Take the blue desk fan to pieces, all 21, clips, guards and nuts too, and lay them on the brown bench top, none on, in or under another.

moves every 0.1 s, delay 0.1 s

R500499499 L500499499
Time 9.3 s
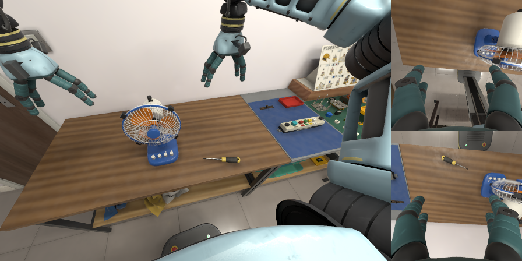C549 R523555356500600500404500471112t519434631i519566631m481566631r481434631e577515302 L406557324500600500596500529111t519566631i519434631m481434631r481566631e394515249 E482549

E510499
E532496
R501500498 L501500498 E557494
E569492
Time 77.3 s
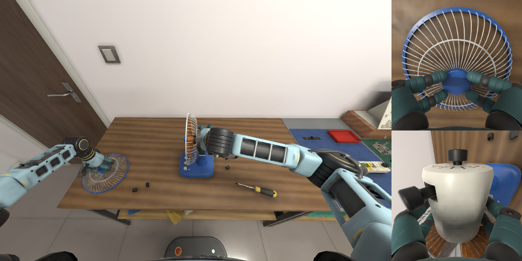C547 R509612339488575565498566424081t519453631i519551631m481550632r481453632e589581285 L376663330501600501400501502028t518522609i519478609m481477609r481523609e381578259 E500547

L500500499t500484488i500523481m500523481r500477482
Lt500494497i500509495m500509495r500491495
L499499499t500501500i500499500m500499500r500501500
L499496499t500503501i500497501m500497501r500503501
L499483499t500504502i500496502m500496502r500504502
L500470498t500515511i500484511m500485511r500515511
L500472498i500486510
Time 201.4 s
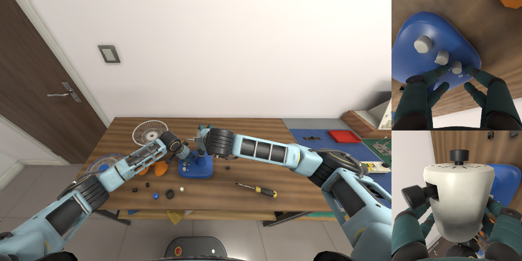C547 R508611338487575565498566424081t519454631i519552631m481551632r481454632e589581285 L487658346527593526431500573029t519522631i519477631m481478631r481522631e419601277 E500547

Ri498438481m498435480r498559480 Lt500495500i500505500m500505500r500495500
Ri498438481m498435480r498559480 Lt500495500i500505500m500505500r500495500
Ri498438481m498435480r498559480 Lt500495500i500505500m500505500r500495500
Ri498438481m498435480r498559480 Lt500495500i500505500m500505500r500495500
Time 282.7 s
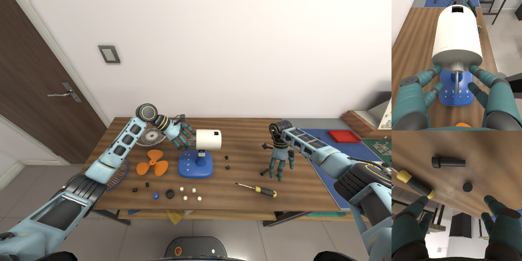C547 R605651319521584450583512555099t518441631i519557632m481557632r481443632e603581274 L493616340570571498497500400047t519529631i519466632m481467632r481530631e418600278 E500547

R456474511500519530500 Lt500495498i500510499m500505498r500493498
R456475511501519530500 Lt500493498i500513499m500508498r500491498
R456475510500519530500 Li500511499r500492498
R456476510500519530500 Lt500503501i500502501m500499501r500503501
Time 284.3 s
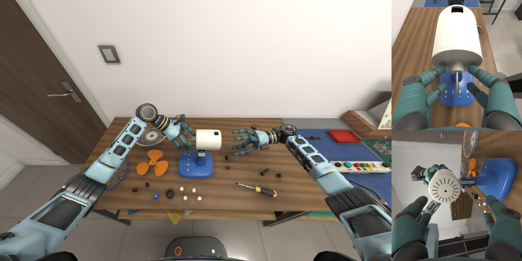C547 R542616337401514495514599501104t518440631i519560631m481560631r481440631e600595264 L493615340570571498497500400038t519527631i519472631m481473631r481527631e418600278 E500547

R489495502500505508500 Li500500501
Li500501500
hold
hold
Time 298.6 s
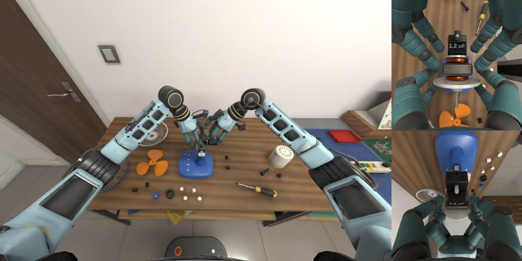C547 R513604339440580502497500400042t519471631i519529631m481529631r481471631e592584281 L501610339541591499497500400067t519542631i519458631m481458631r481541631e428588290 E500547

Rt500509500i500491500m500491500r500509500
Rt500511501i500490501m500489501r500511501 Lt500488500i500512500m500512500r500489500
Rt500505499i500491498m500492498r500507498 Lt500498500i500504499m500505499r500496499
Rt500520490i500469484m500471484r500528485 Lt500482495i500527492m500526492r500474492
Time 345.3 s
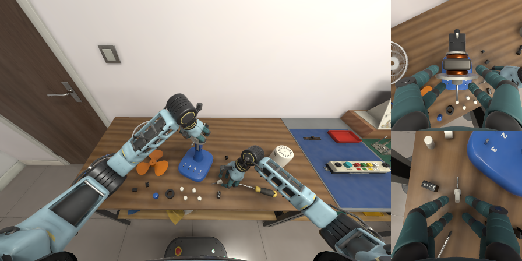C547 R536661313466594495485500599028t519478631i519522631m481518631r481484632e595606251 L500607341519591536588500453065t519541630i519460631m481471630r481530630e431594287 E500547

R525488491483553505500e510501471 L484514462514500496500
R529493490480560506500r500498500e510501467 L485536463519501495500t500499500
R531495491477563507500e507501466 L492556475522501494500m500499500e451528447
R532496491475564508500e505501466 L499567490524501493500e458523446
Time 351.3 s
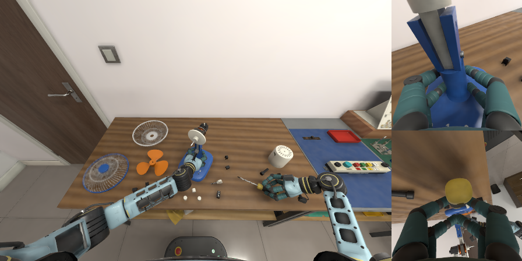C547 R579652302432569523446474420021t519483629i519520630m481505626r481496625e588612218 L503653347533546583589515457028t519518630i519474631m481476631r481526630e422614260 E500547

R494473498450548519500e500500498
R493476498450548519500e503498497
R493479497449547520500e503498498
R493482497449547520500e506496495
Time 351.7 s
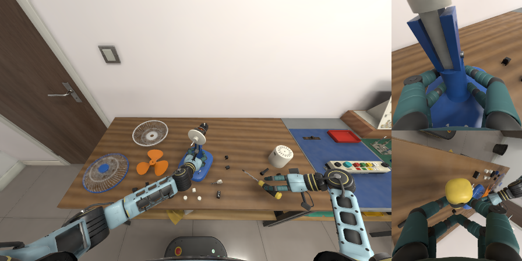C547 R577643302430567524429431485021t519483629i519520630m481505626r481496625e587613218 L503653347533546583589515457028t519518630i519474631m481476631r481526630e422614260 E500547

R492486497449547520500e504497495
R492489497448547520500
R491491497448546520500
R492494497451542519500
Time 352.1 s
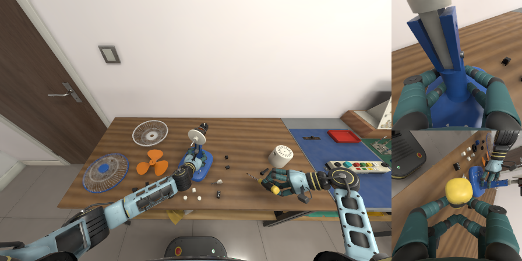C547 R575638301428564525459431560021t519483629i519520630m481505626r481496625e588612216 L503653347533546583589515457028t519518630i519474631m481476631r481526630e422614260 E500547

R493499498458536516500
R495505498469527512500
R497513498482516507500
R498514498
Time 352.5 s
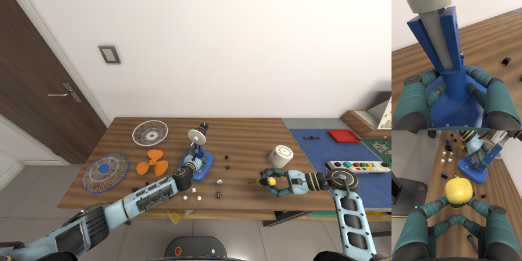C547 R573637300426562525501464593021t519483629i519520630m481505626r481496625e586613216 L503653347533546583589515457028t519518630i519474631m481476631r481526630e422614260 E500547

R499510499
hold
R499501499500500500500 Lt500466479i500554458r500446461
hold
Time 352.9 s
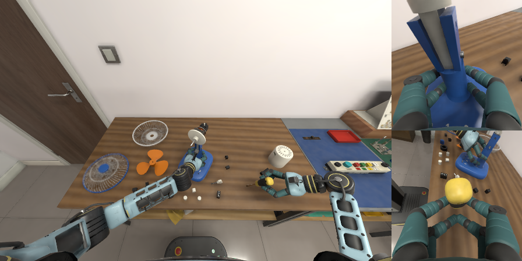C547 R573640300425562525512475596021t519483629i519520630m481505626r481496625e585613216 L503653347533546583589515457028t519518630i519474631m481476631r481526630e422614260 E500547

Rt500535479i500449456m500465468r500534469
Rt500533481i500450460m500467471r500532472
Rt500529486i500455469m500472479r500527480
R500502500t500524490i500461477m500478486r500521487
R509505500t500518494i500468484m500485492r500514493
R519509500t500513496i500477490m500493497r500506497e505499507
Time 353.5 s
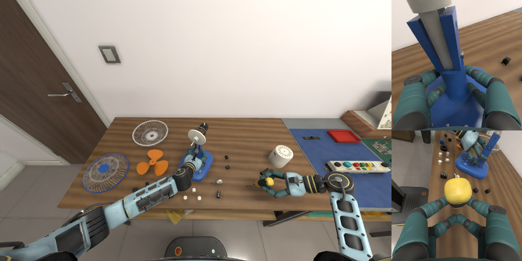C547 R573640300425561526512475596022t519482630i519520630m481506626r481496625e585613216 L503653347533546583589515457028t519518630i519474631m481476631r481526630e422614260 E500547

R527513500t500510498i500482494m500498500r500501500
R530516501t500509498i500485495m500500501r500499501
R529519501t500508498i500488496m500501500r500498501
R527521502t499508498i500489497m500502500r500498501
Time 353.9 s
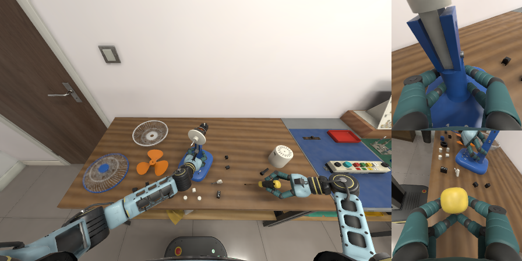C547 R581644300425561525512475596023t519480631i519519630m481507628r481494627e587613218 L503653347533546583589515457028t519518630i519474631m481476631r481526630e422614260 E500547

R524523502t499507498i500490497m500503500r500497501
R521523503i500491497m500503501r500497501
R515516502t500506498r500497501
R507508501i500492498m500502501
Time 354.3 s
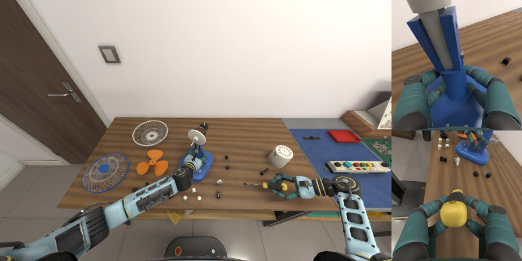C547 R589652301425561525512475596024t518480631i519520630m481510628r481491628e591612222 L503653347533546583589515457028t519518630i519474631m481476631r481526630e422614260 E500547

Rr500498501
hold
Rt500505499
hold
Rt500515495i500478492m500488495r500513494 Li500554457m500553457r500446462
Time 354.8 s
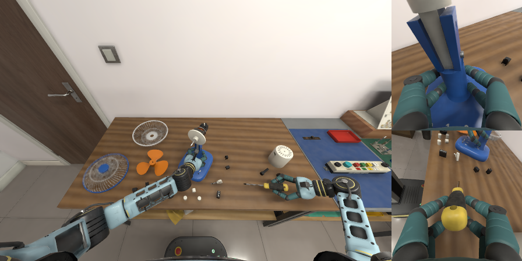C547 R591654301425562525512475596024t518480631i519520631m481512629r481489629e592611223 L503653347533546583589515457028t519518630i519474631m481476631r481526630e422614260 E500547

Rt500528486i500461477m500471481r500530480
R498493500t500539475i500450458m500460464r500540463
R496482502500501501500i500450456m500464466r500536466
R484477508501503507500i500449456m500464467e492505502
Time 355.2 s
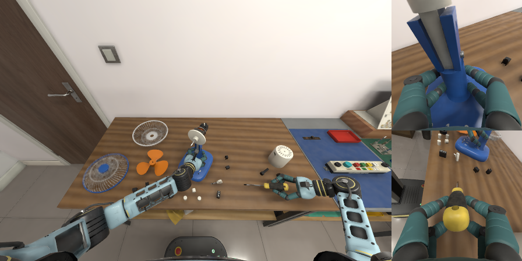C547 R591653301425562525512475596021t518482630i519519631m481505626r481496626e592611223 L503653346533546583589515457028t519518630i519474631m481476631r481526630e422614260 E500547

R466481517503505515500e480512506
R449488525505507522500e468518511
R439492530506508526500
R435494532506509528500
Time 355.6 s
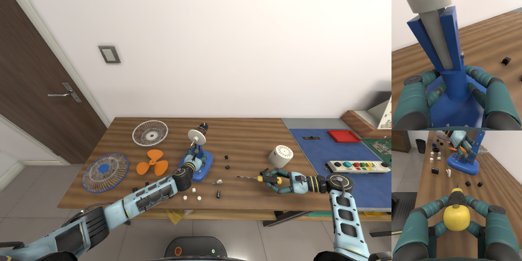C547 R580647308418547532522474594021t518482630i519519631m481505626r481496626e587614224 L503653347533546583589515457028t519518630i519474631m481476631r481526630e422614260 E500547

R434495533506509530500
R434495532506508530500
R435496532505507529500e454510522
R440496529504505524500e458506522
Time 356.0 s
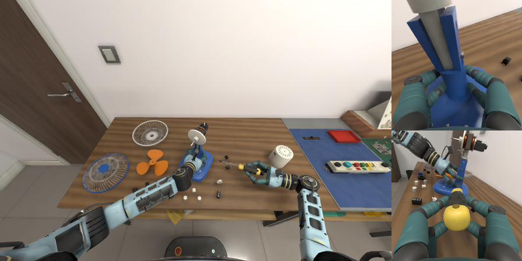C547 R559645319411516542539478590021t518482630i519519631m481505626r481496626e573619229 L503653346533546583589515457028t519518630i519474631m481476631r481526630e422614260 E500547

R449497525503504517500
R463498518
R479499509
hold
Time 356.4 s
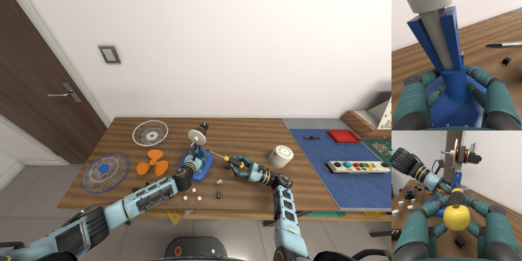C547 R543644327411497546546483587021t518482630i519519631m481505626r481496626e562621236 L503653346533546583589515457028t519518630i519474631m481476631r481526630e422614260 E500547

R498500500
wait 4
R500499499500500501500
Lt499467480i501554456m501553457r501446463
hold
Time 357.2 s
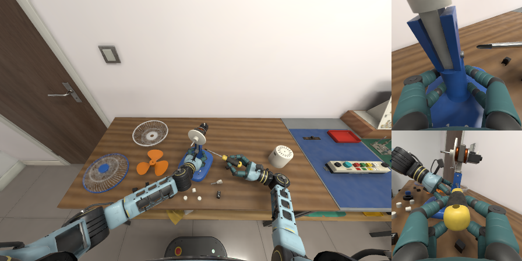C547 R542644328411497546546483587021t518482630i519519631m481505626r481496626e560621236 L503653346533546583589515457028t519518630i519474631m481476631r481526630e422614260 E500547

hold
R495499500499500497500
R491498501498500494500
R490497502
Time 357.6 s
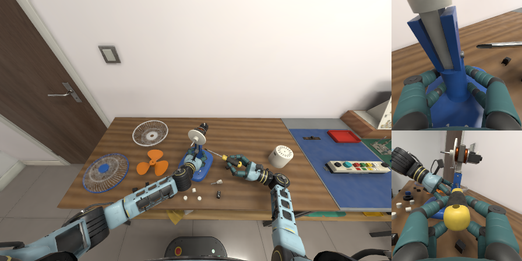C547 R542644328411497546546483587021t518482630i519519631m481505626r481496626e560621236 L503653346533546583589515457028t519518630i519474631m481476631r481526630e422614260 E500547

R492498502498500497500
R494499502
R495500501
R495499501
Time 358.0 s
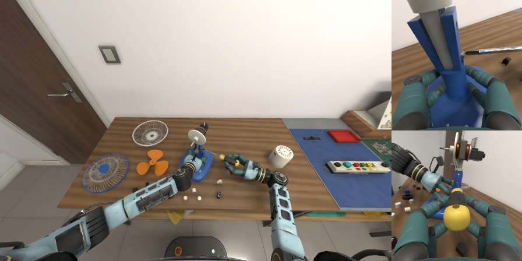C547 R539644329412503546545484588021t518482630i519519631m481505626r481496626e560621235 L503653346533546583589515457028t519518630i519474631m481476631r481526630e422614260 E500547

R495499502504500498500
R497498504521500489500t500537477i500449455
R499497506541500479500e498500505
R501496508556500471500e498500506
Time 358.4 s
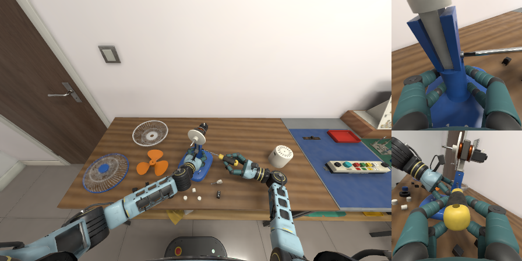C547 R538643330412503547544471585021t518482630i519519630m481505626r481496626e559621235 L502653347532546583589515457028t519518630i519474631m481476631r481526630e422614260 E500547

R501494508563500468500e498500506
R501493507565500467500e499500504
R500491505565500466500e499500502
R499490504565500466500e499500501
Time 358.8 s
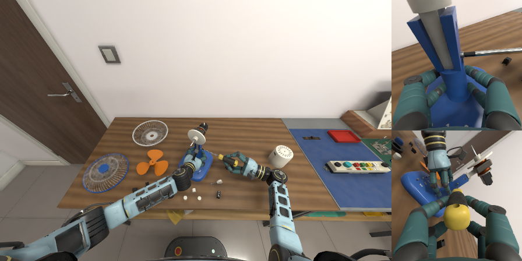C547 R539641332412502548521412542021t518482630i519519630m481505626r481496626e559621237 L502653347532546583589515457028t519518630i519474631m481476631r481526630e422614260 E500547

R498489502565501466500e498500499
R498489500565500467500e497500498
R497490498565500467500e497500497 Li501554456m501553457r501446464
R496491496566500466500e497500497 Li501554456m501553457r501446464
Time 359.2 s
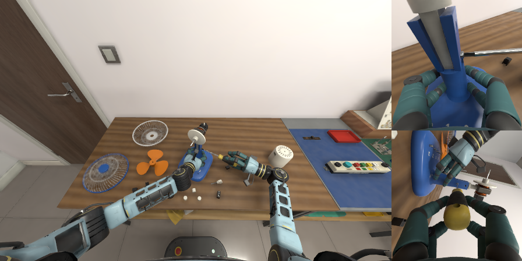C547 R539638333413500549483406470021t519483630i519519631m481505626r481496626e558621237 L502653347532546583589515457028t519518630i519474631m481476631r481526630e422614260 E500547

R495492494566500466500e496500495 Li501554456m501553457r501446464
R495493493566500466500e496500494 Li501554456m501553457r501446464
R494495492565500467500e496501494 Li501554456m501553457r501446464
R494497492565500467500e496501494 Li501554456m501553457r501446464
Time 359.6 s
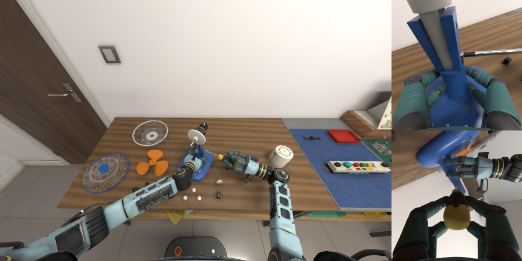C547 R538636331412499548456463418021t518483630i519519631m481505626r481496626e558621235 L502653347532546583589515457028t519518630i519474631m481476631r481526630e422614260 E500547

R494498491562500469500e496500494 Li501554456m501553457r501446464
R495499494545500477500 Lt499467481i501554456m501553457r501446464
Li501554456m501553457r501446464
R497500499510500495500 Li501554456m501553457r501446464
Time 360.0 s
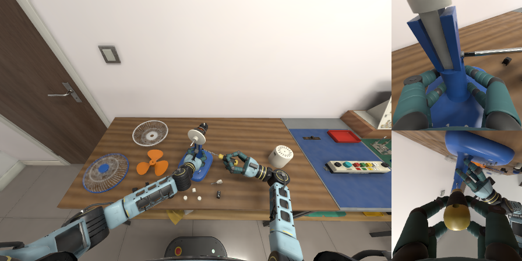C547 R537635328412498547455532417021t518483630i519519631m481505626r481496626e557622233 L502653347532546583589515457028t519518630i519474631m481476631r481526630e422614260 E500547

Li501554455m501553456r501446463
L500503498i501554455m501553456r501446464
Li501554455m501553456r501447464
R500499499 Li501554455m501553456r501447464
R504499497 Li501554455m501553456r501446464
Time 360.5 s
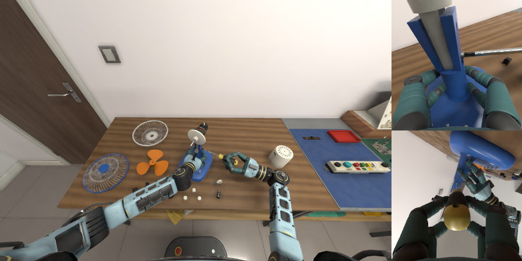C547 R537635328412498547456537418021t518483630i519519631m481505626r481496626e557622233 L502653347532546583589515457028t518518630i519474631m481476631r481526630e422614260 E500547

R507499498489500506500 Li501554455m501553456r501446464
R509500500469500516500
R508500504451500526500e504500504
R506501506440500531500e503500506
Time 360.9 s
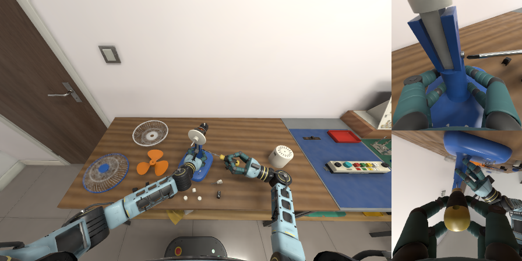C547 R539635328412498547453516413021t518483630i519519631m481505626r481496626e558621233 L503653347533546583589515457028t518519630i519474631m481476631r481526630e422614260 E500547

R505503507437500532500t501536478i499449454e502500506
R504505507436500533500e503500506
R503506506435500533500e504500505
R502507505435500533500e504499505
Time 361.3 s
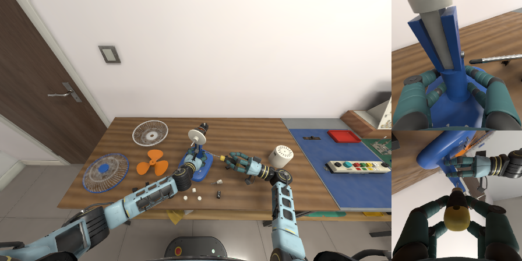C547 R541636330413499549462440430021t520482630i519519630m481505626r481496626e559621235 L503653346533546583589515457028t518519630i519474631m481476631r481526631e422614260 E500547

R501508503435500533500e503499504
R501509501436500533500e503499503
R500509499436500533500e502500501
R499509497436500533500e502500500 Li501553455m501553456r501446464
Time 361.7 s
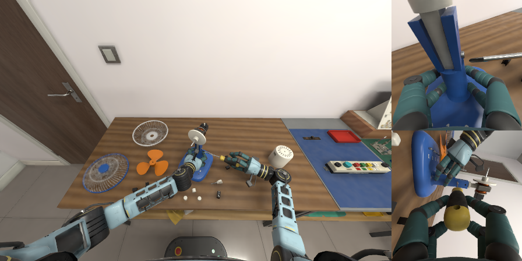C547 R542639332413501549495400493021t520482630i519519630m481505626r481496626e560621236 L503653346533546583589515457028t518519630i519474631m481476631r481526631e422614260 E500547

R498509495435500533500e502500498
R497508494435500533500e501500497
R496506493435500533500e500500496
R495504492436500533500e500500495
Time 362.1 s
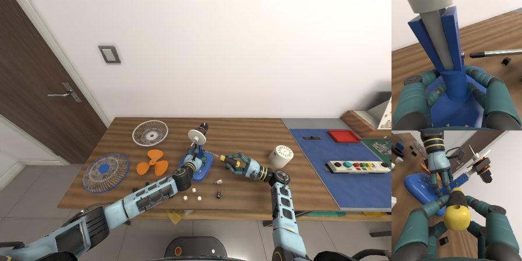C547 R541642330412502548531427561021t520482630i519519630m481505626r481496626e561621236 L503653346533546583589515457028t518519630i519474631m481476631r481526631e422614260 E500547

R496503492447500528500e500500496
R497501495466500517500
R499500497
hold
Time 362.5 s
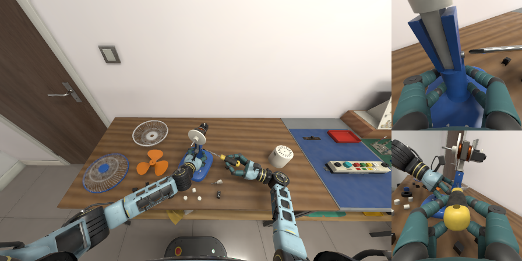C547 R540643328412503547545481587021t520482630i519519630m481505626r481496626e561621234 L503653346533546583589515457028t518519630i519474631m481476631r481526631e422614260 E500547

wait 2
Li501553455m501553456r501446464
hold
Li501553455m501553456r501446465
R499500499500500501500 Li501553455m501553456r501446465
Li501553455m501553456r501446465
Li501553455m501553456r501446464
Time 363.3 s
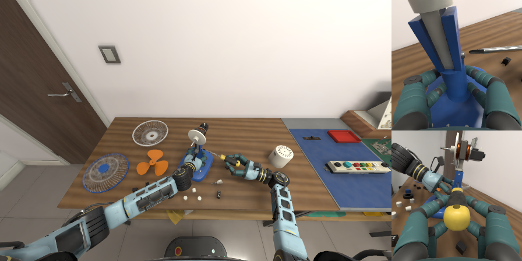C547 R540643328411503546545483588021t520482630i519519630m481505626r481496626e561621234 L503653346533546583589515457028t518519630i519474631m481476631r481526631e422614260 E500547

R500499500
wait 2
R500500500499500498500
R500500500499501497500
R499500501499501497500t498536479i501449453
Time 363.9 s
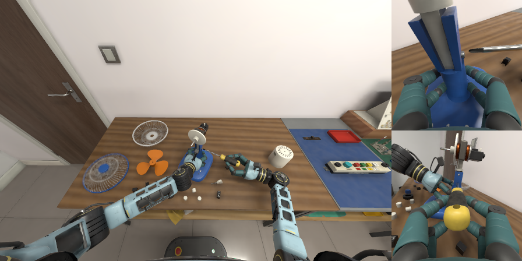C547 R540643328411503546545484588021t520482630i519519630m481505626r481496626e561621234 L503653346533546583589515457028t518519630i519474631m481476631r481526631e422614260 E500547

R498500501
R496500502
R495499502
R495499502 Li501553455m501553456r501446465
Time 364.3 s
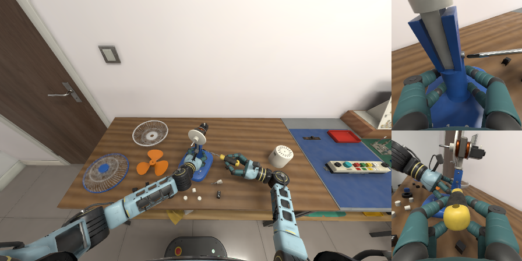C547 R539644329412506547546483587021t518482630i519519630m481505626r481496626e561621234 L503653346533546583589515457028t518519630i519474631m481476631r481526631e422614260 E500547

R495499502503500498500
R498498504522500489500
R501497506543500478500e498500504
R502495507560500469500e497500504
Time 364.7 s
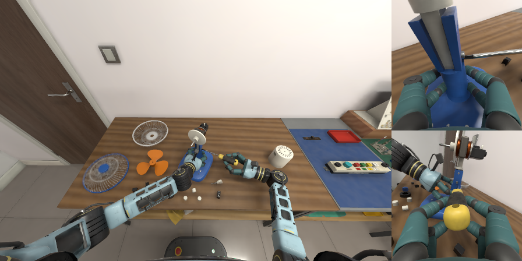C547 R538643330412506547545481587021t517482630i519519630m481505626r481496626e560621234 L503653346533546583589515457028t518519630i519474631m481476631r481526631e422614260 E500547

R502494507566500465500e496500504
R502491506569500464500e497500503
R502490505569500464500e497500502
R500489503569500465500e497500501
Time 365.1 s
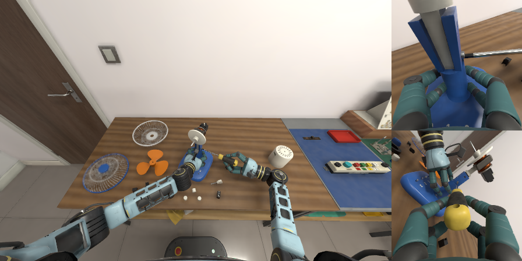C547 R539642332414504550527420554021t517482630i519519630m481505626r481496626e559621235 L503653347533546583589515457028t518519630i519474631m481476631r481526631e422614260 E500547

R499488500569500465500e496500501
R498488498569500465500e496500500
R497489496569500465500e496501499
R496491494570500465500e497501499
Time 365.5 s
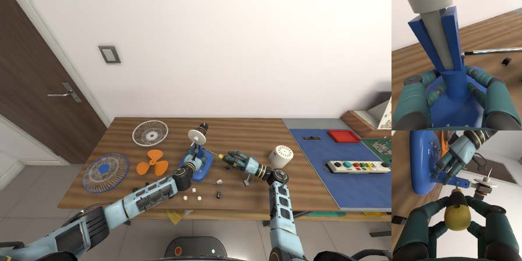C547 R540638333414500552482406470021t517482630i519519630m481505626r481496626e558621235 L503653347533546583589515457028t518519630i519474631m481476631r481526631e422614260 E500547

R495492492570500465500e497500499
R494494491570500465500e497500498
R494496490569500465500e498500498
R494499489569499465500e499500498
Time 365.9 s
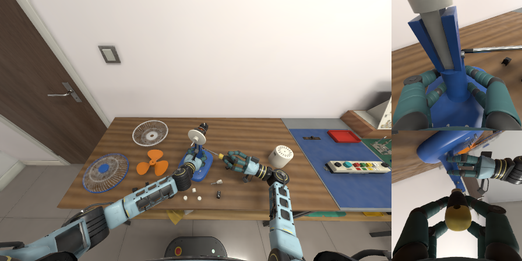C547 R538635331413495550454469417021t517482630i519519631m481505626r481496626e557621234 L503653346533546583589515457028t518519630i519474631m481476631r481526631e422614260 E500547

R494501489569499464500e499500499
R494504490569499464500e500500499
R495506491569499464500e501500499
R496508493569499464500e502500500
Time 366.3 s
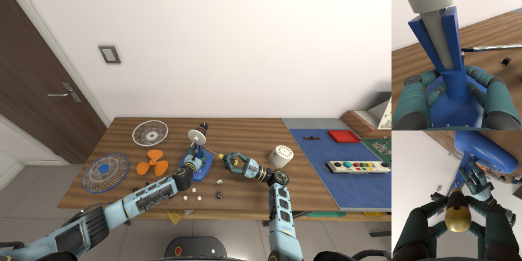C547 R537635328411495546460555427021t517482630i519519631m481505626r481496626e557621234 L503653346533546583589515457028t518519630i519474631m481476631r481526631e422614260 E500547

R497509495569499465500e502500501 Li501553454m501553456r501446465
R498510497569499465500e503500501
R499509499565500466500e503500501
R499507499547500475500e502500501
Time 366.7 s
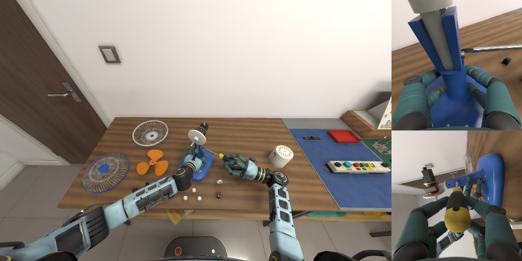C547 R536638326410498543490598482021t517482630i519519631m481505626r481496626e557622234 L503653347533546583589515457028t518519630i519474631m481476631r481526631e422614260 E500547

hold
R499501499510499495500
hold
hold
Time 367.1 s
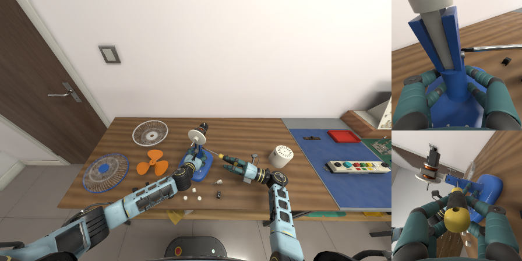C547 R536641326409501542517593532021t517482630i519519630m481505626r481496626e558621233 L503653347533546583589515457028t518519630i519474631m481476631r481526631e422614260 E500547

hold
R503499498
R506499496496500502500
R507496495478500511500
R505493496456500522500
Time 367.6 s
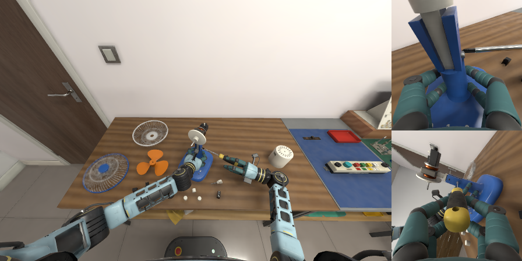C547 R537640325409501542516593532021t517482630i519519630m481505626r481496626e558621233 L503653346533546583589515457028t518519630i519474631m481476631r481526631e422614260 E500547

R504490498441500531500t502536479i499449452e500500500
R502489501434500535500e497500501
R502490503432500536500e497500502
R503491505431500535500e499500502
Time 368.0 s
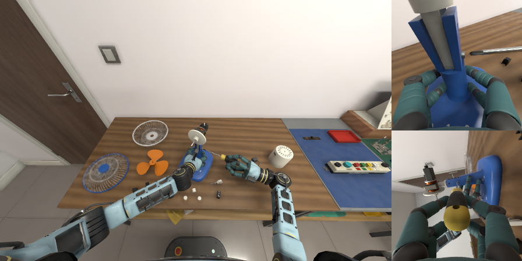C547 R538638325410498543486596476021t519482630i519519630m481505626r481496626e559621233 L503653347533546583589515457028t518519630i519474631m481476631r481526631e422614260 E500547

R504493507431500535500e500500502
R504494508431500536500e501500503
R504497509431500536500e501500503
R504499509431500536500e502500503
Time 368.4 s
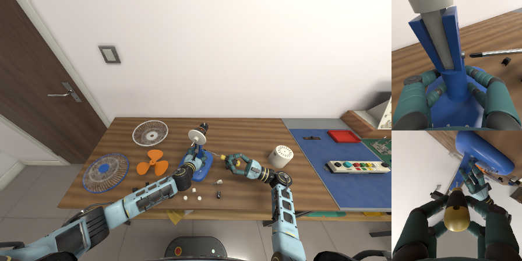C547 R539635326411495545459549423021t520482630i519519630m481505626r481496626e559622233 L503653347533546583589515457028t518519630i519474631m481476631r481526631e422614260 E500547

R505502509431500535500e503500503
R504504508431500535500e503500502
R504507506431500535500e504500502
R503508505431501536500e504500502
